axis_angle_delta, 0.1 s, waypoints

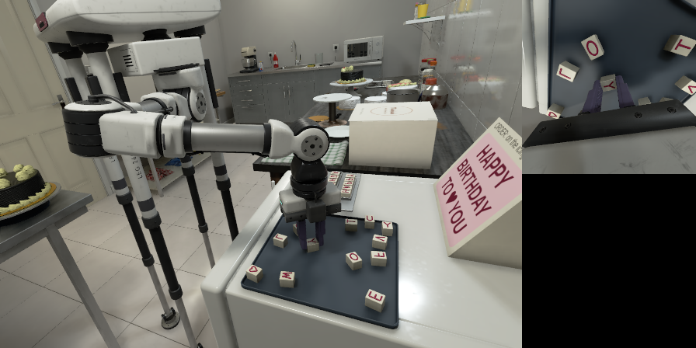R 703 -35 26, -1 0 -100, 57 82 -1, 25. Base. Camera 989 -406 409, -68 60 -42, 70 70 -12

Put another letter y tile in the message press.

position: 0.0 0.0 1.5; rotation: -0.19 -0.27 -0.94 0.4; gripper: 1.8
base: 0.0 0.0 0.0
